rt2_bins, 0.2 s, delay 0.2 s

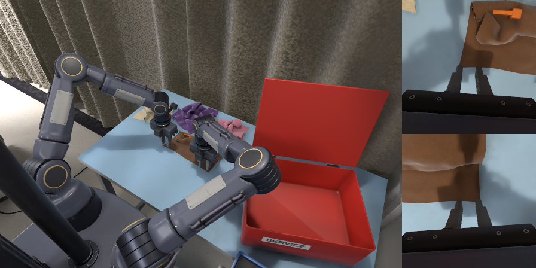R 476 -118 32, 0 0 -100, -2 -100 0, 23. L 489 91 32, 0 0 -100, -2 -100 0, 23. Base. Camera -66 -451 868, 59 38 -72, 54 -84 0

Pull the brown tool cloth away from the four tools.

0 128 128 125 128 128 128 201 128 128 124 128 128 128 202 128 128 128
